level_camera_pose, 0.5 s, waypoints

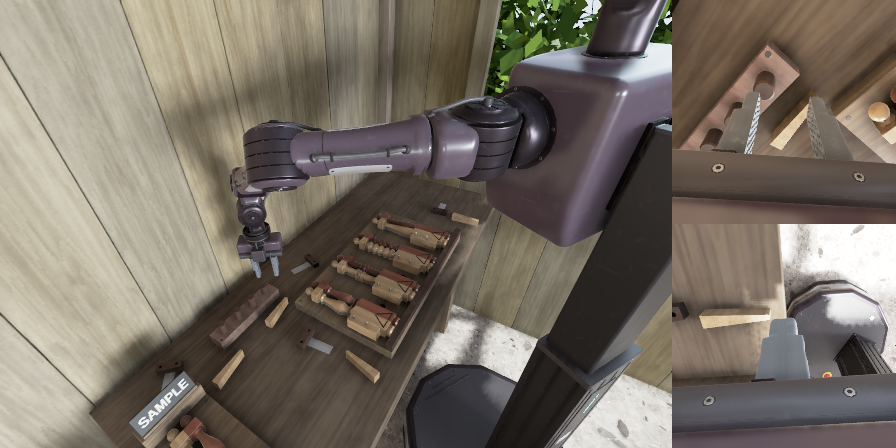R 512 614 984, 0 100 0, 84 0 -55, 0. L -232 639 666, 0 100 0, 100 0 6, 39. Base. Camera 1546, -4 59 81, 100 6 0
R628654496500600500584500445000 L442660416500600500600500506039 B500500500

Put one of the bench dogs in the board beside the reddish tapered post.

L437662414500600500600500502039
